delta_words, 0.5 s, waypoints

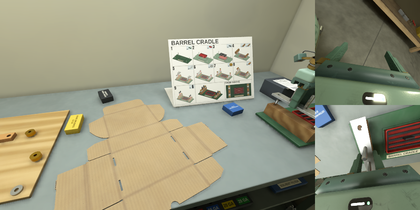R 485 274 409, 0 100 0, 97 0 23, 31. L -285 850 -420, 29 51 -81, -82 -31 -48, 110. Base. Head -14 34. Camera 1233, 0 56 83, 100 0 0

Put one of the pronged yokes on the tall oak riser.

R right 3 down 8 near 1 close 31 L right 0 B500500500
